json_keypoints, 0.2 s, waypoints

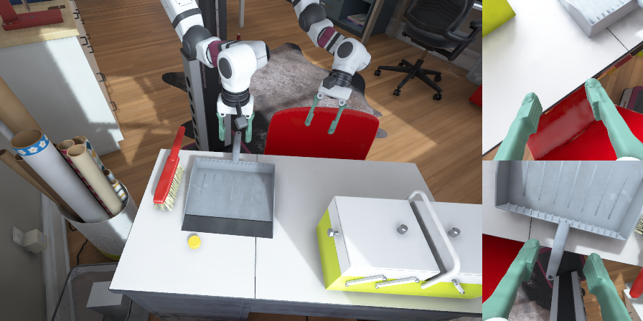R 486 -169 910, 0 1 -100, -56 -83 0, 56. L 557 83 899, 30 -49 -82, -82 -57 5, 56. Camera 928 -413 1382, -56 34 -76, 49 87 3
{"right": {"points": [486.4, -170.0, 1030.0, 507.4, -137.7, 910.1, 464.6, -201.0, 909.9]}, "left": {"points": [521.8, 142.2, 997.5, 526.4, 61.4, 901.2, 588.2, 104.7, 897.6]}}

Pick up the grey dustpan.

{"right": {"points": [486.5, -169.9, 1010.8, 507.6, -137.7, 890.9, 464.7, -200.9, 890.8]}, "left": {"points": [522.0, 143.2, 978.4, 526.6, 62.5, 882.1, 588.5, 105.7, 878.4]}}
